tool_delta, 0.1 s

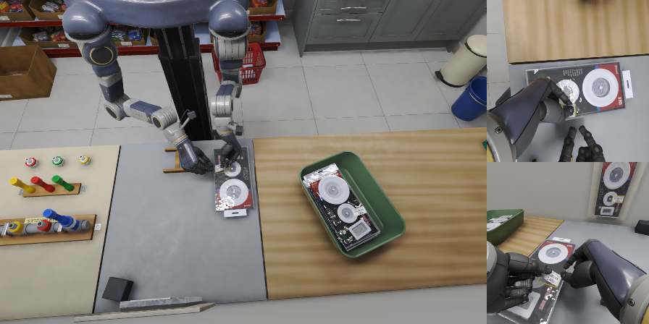R -107 887 430, 65 76 -8, 8 -17 -98, 0, tips 15 37 124, 16 57 125, 6 44 74, -10 40 66, -22 39 59. L -58 903 444, -43 65 -63, -72 -67 -19, 0, tips 16 -43 123, 17 -55 125, 7 -45 64, -10 -42 57, -22 -41 52. Base. Camera 951, 2 89 45, 100 -2 0

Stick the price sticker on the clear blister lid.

R500500500t500500500i500500500r500500500l500500500 L500495501500500500501t500496499i500503499m500500500r500500500l501501501 B500500500
